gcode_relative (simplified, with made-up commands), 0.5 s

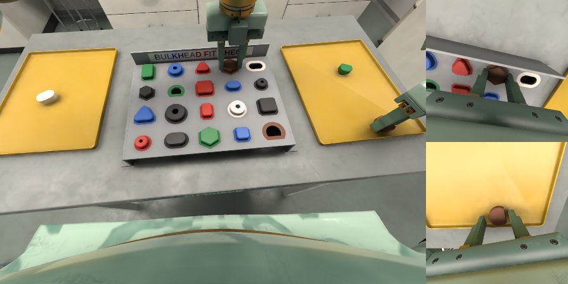R 371 -407 30, 1 0 -100, 27 -96 0, 47. L 536 -58 60, 0 0 -100, 5 -100 0, 35. Base. Head -2 66. Camera 190 -2 358, 41 -2 -91, -4 -100 0

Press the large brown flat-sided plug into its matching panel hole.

T1 G91 G1 X-0.3 Y0.1 Z-2.2 A0.0 B0.0 C0.0 S20.6
T2 G91 G1 X0.3 Y-0.1 Z2.6 A0.0 B0.0 C0.0 S21.7
